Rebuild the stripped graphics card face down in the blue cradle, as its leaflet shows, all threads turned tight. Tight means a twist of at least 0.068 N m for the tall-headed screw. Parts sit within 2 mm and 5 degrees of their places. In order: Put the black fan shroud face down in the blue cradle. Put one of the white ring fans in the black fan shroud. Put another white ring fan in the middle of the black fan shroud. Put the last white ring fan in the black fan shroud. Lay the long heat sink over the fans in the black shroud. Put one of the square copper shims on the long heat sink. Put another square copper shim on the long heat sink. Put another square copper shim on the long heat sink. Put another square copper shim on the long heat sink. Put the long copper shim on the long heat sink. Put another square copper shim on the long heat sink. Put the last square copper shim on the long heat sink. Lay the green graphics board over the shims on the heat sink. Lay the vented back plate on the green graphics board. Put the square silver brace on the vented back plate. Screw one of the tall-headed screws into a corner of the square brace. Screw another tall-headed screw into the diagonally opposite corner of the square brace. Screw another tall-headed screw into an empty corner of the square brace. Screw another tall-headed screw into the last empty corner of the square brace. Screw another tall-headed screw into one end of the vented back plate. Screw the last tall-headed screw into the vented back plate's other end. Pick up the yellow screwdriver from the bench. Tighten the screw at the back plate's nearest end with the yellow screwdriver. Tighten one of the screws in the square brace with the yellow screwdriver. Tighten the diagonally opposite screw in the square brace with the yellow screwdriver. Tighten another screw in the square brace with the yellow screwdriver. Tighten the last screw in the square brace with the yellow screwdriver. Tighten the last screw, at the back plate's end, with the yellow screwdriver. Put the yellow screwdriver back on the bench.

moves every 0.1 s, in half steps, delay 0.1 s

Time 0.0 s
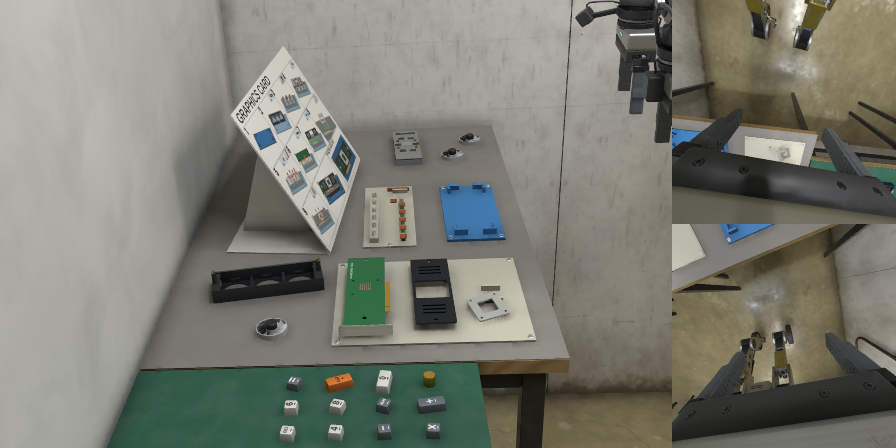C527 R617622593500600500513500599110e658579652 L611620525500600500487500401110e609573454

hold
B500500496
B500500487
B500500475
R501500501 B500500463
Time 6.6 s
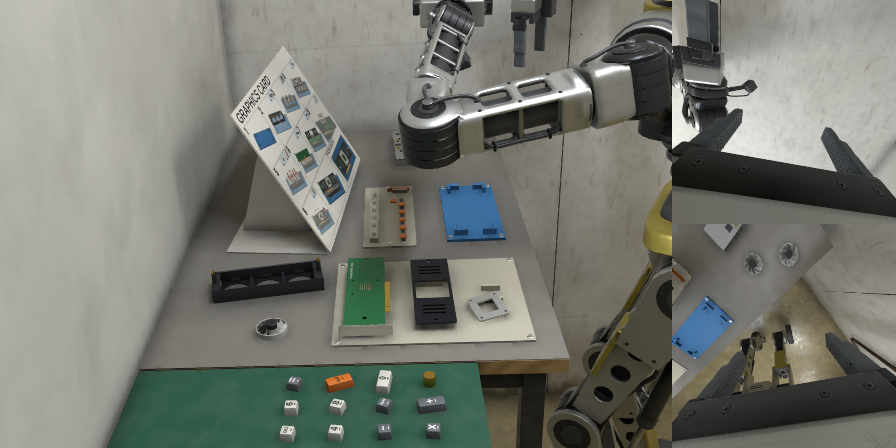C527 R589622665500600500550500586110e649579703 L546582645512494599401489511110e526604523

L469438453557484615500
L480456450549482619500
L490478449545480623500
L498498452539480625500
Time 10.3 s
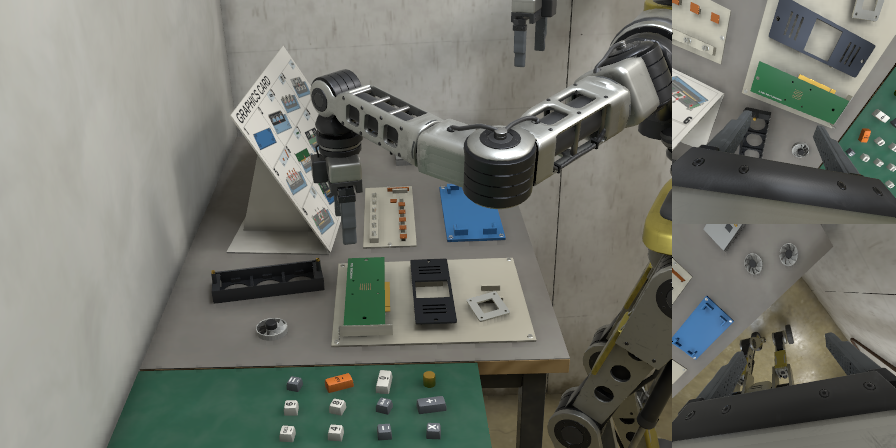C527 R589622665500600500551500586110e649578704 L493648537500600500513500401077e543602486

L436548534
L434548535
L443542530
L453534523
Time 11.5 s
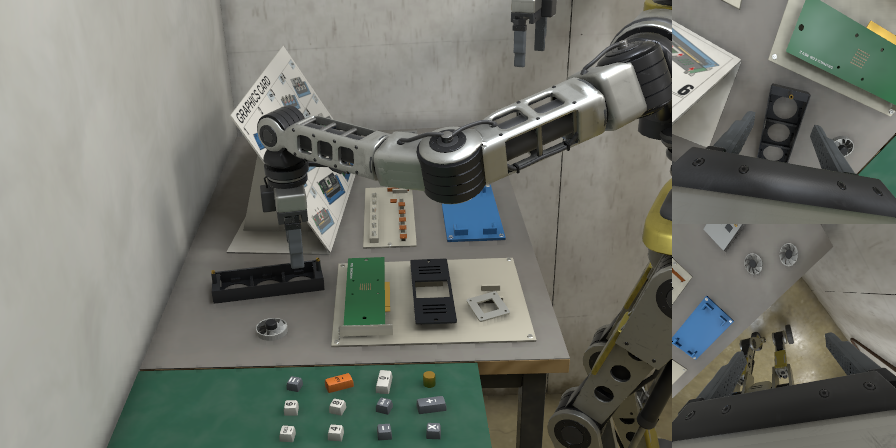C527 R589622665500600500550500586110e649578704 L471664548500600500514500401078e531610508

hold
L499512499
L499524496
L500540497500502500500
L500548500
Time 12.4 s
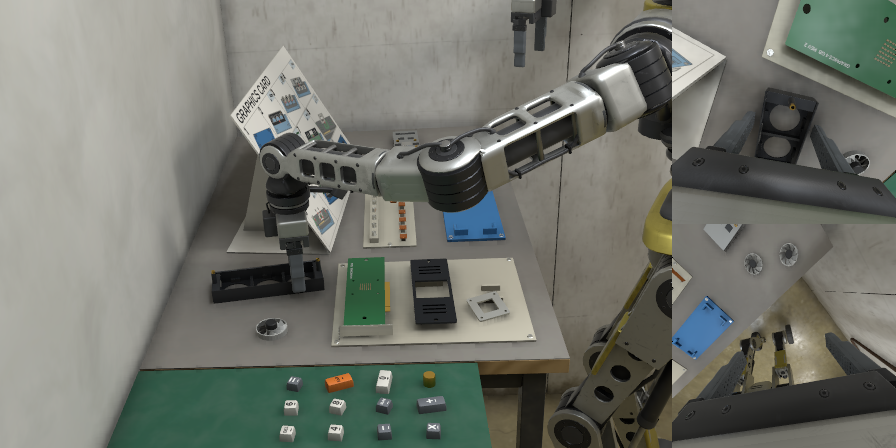C527 R589622665500600500550500586110e649578704 L471675548500600500513500401078e532614509

hold
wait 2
L500498500499500501460
L500498500499500501460
L500500500500500500460
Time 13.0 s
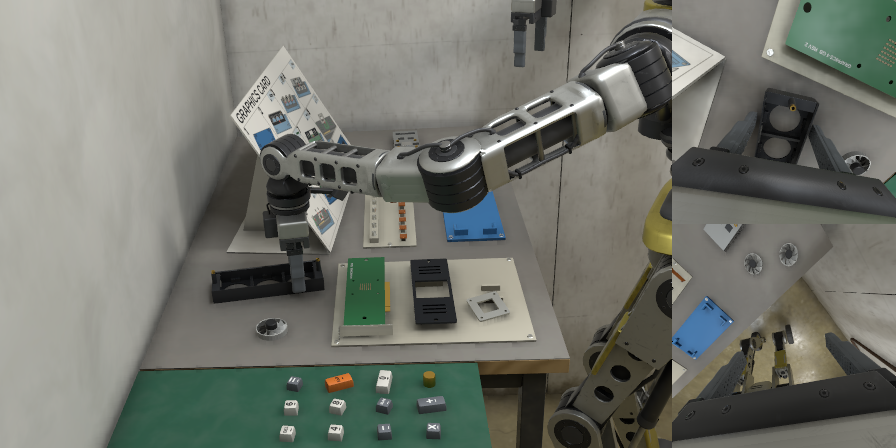C527 R589622665500600500551500586110e649578704 L471675548500600500513500401073e532614509

L500500500500500500490
L500490500500500500490
L500474500500500500490
L514458506501494501500
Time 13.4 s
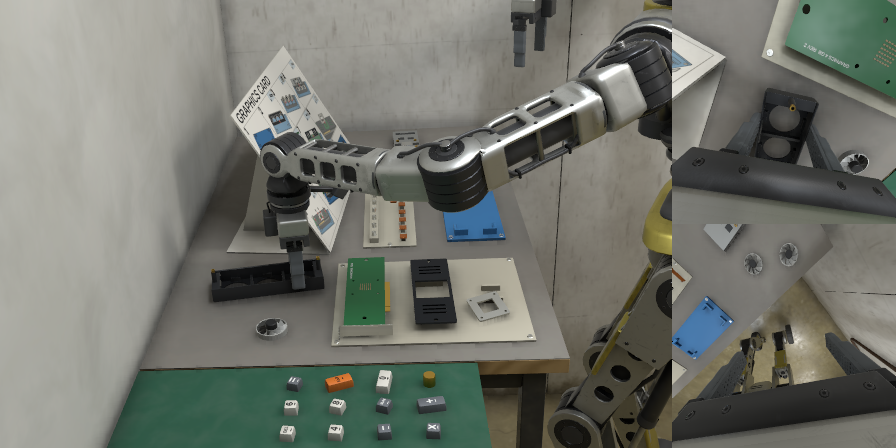C527 R589622665500600500551500586110e649578704 L471674548500600499513499401061e532614509

L541448517501482501500
L564454524500472500500
L580472529500466497500e518506466
L585488535500462497500e516510474
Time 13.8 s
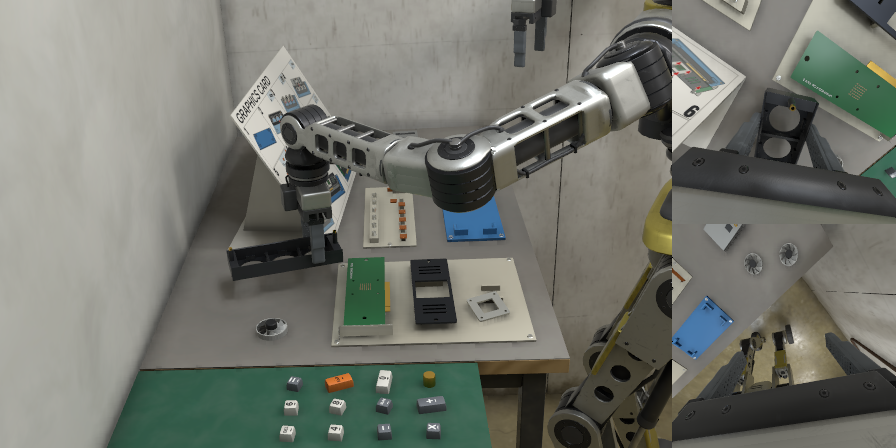C527 R589622665500600500551500586110e649578704 L481664552499600500528500404061e534611503

L585492540501462499500
L581494547501462499500
L575496553501462499500
L569500561499462499500
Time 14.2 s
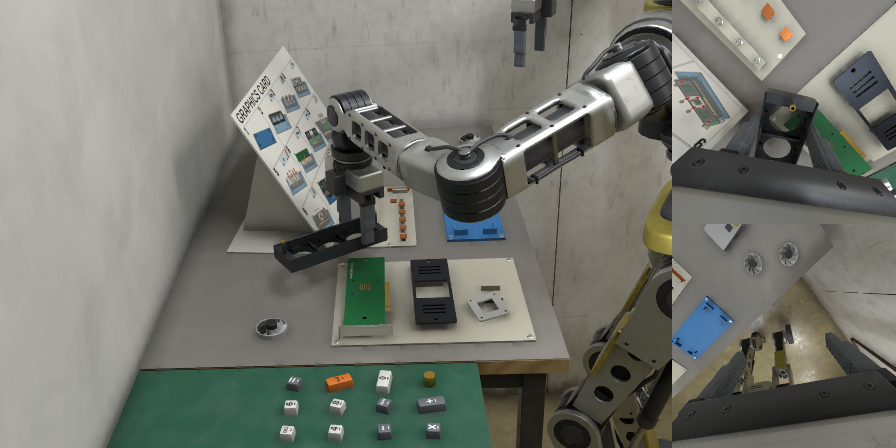C527 R589622665500600500551500586110e649579703 L499662561499600500554501416061e536613499

L565502565499462499500
L562504571500462500500
L559504574501462499500
L558504575501464499500
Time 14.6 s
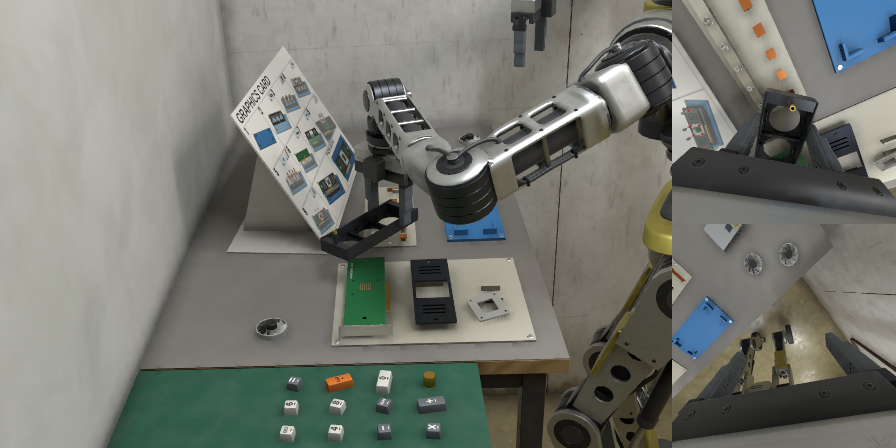C527 R589622665500600500550500586110e649579703 L513663575500600499576500435061e534617506

L556504574500464500500
L556504574500462500500e487514565
L558506575501462501500e487506565
L558506575501462501500e488498569
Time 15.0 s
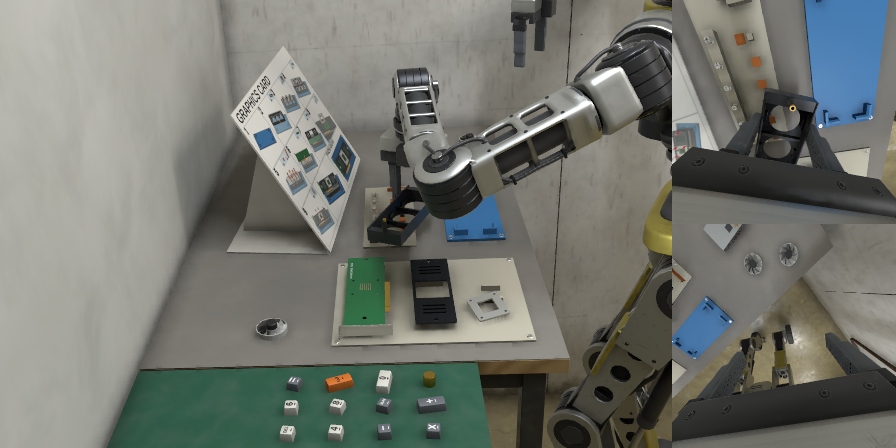C527 R589622665500600500550500586110e649579703 L524664589500600499590500456061e532622519

L558504575501462499500e491498572
L553502571501464499500e498504571
L548504562500468500500e500498566
L537502548500476500500e499490551
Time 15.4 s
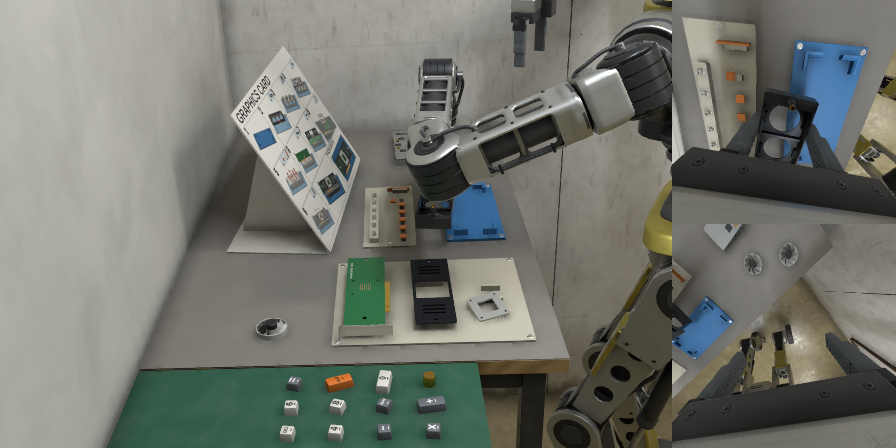C527 R589622665500600500551500586110e648579703 L538665607500600500599500485061e530622535

L525502529500484500500e501494533
L512500516500492500500
L504500507500496500500
L501500501
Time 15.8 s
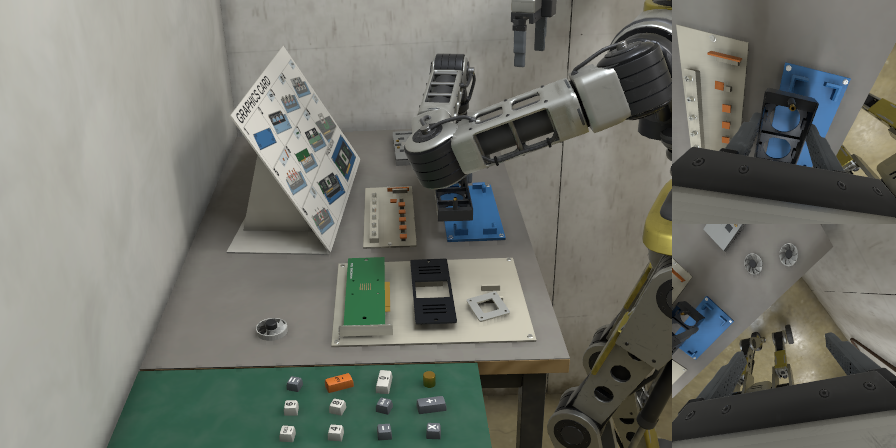C527 R589622665500600500550500586110e649579703 L542665613500600500600500496061e530621543

hold
hold
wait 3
L520504506
L539508512
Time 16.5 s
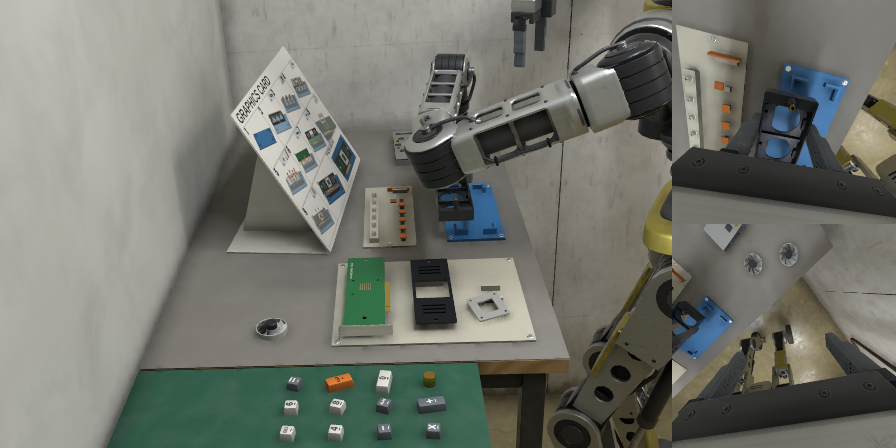C527 R589622665500600500551500586110e649579704 L543665613500600500600500496061e530621543

L541510514
L529510511
L517510506
L510510504
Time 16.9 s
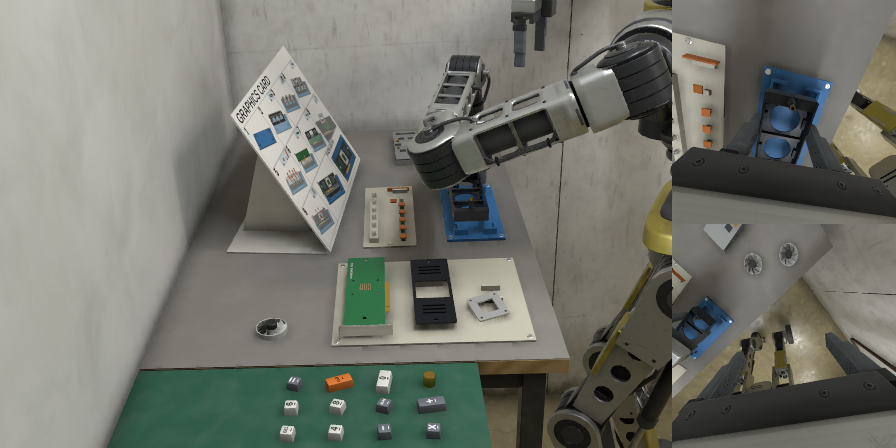C527 R589622665500600500551500586110e649579704 L550668616500600500600500496061e532623547

L506516503
L503522500
L500522500
L499518499
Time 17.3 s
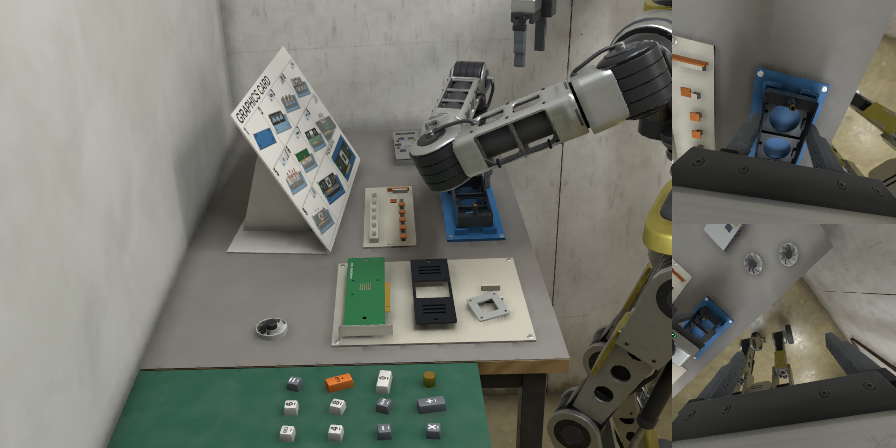C527 R589622665500600500551500586110e649579703 L552671616500600500600500496061e533625548

L499510499
L500504500
hold
hold
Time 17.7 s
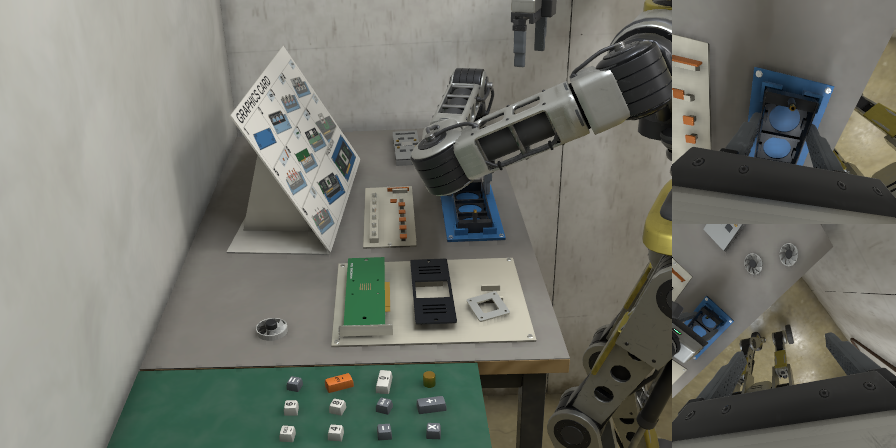C527 R589622665500600500550500586110e649579703 L551674616500600500600500496061e533626547

hold
L500500500500500500511
hold
hold
hold
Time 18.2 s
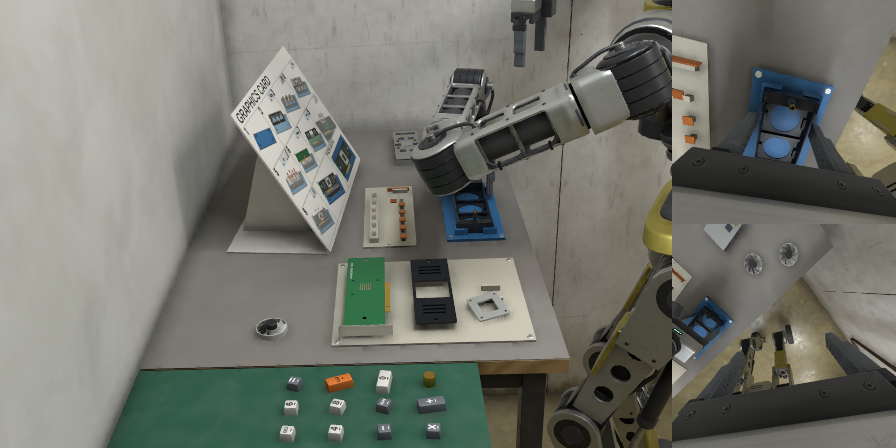C527 R589622665500600500550500586110e649579703 L551674616500600500600500496072e533626547

L500490500
L500474500
L492454491
L481438477e479462478
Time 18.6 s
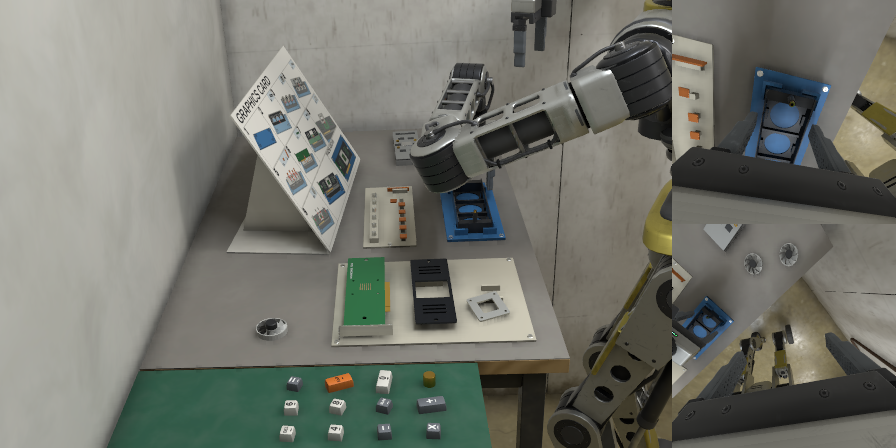C527 R589622665500600500551500586110e649579703 L551670616500600500600500496072e533625547

L463448455e474452453
L444474435e479464423
L433496421
L430504418
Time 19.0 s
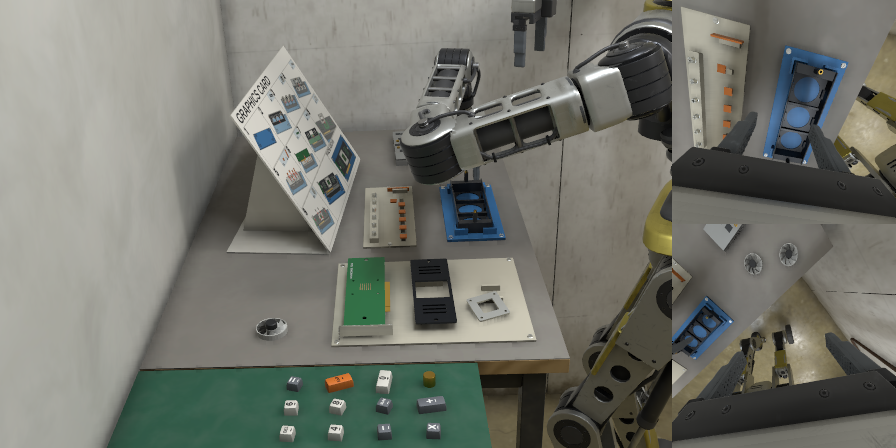C527 R589622665500600500551500586110e649579703 L542661605500600500600500496072e528617538

L430504418
L430504418
L430504418
L430504420
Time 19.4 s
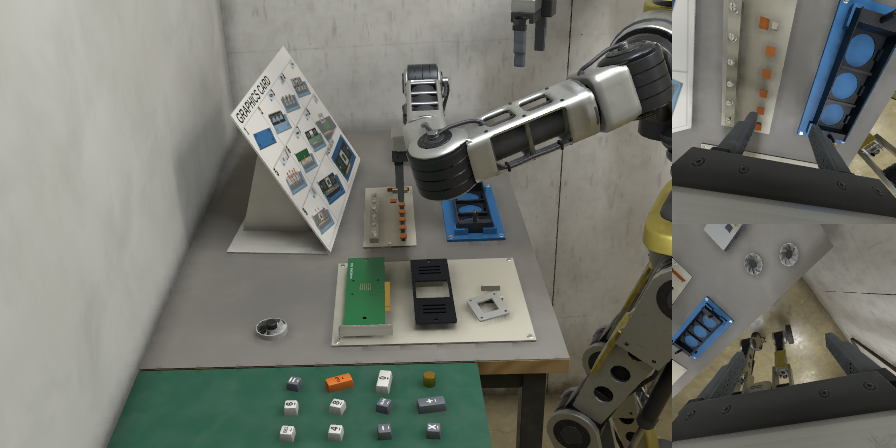C527 R589622665500600500551500586110e649579703 L526662587500600500600500496072e529613517

L430504418
L430502418
L430502418
L430504420
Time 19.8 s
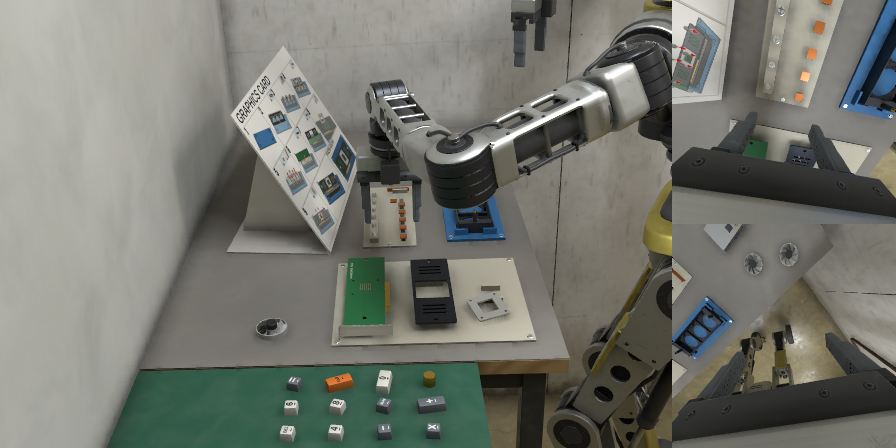C527 R589622665500600500551500586110e649579703 L511663569500600500600500496072e534610502

L430504418
L430502418
L430502418
L431504419
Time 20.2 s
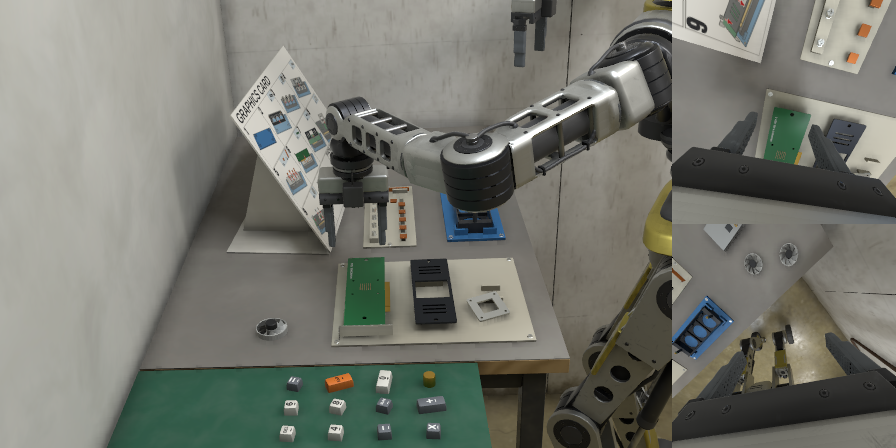C527 R589622665500600500551500586110e649579703 L495663551500600500600500496072e538607494

L430504420
L428502419
L430502418
L431504419
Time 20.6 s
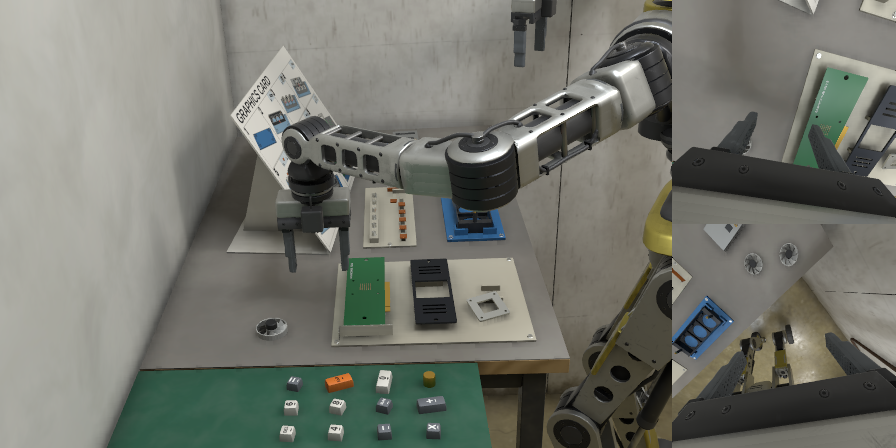C527 R589622665500600500550500586110e649579703 L480664533500600500600500496072e539605492

L434504425
L439502433
L453500448
L471500467
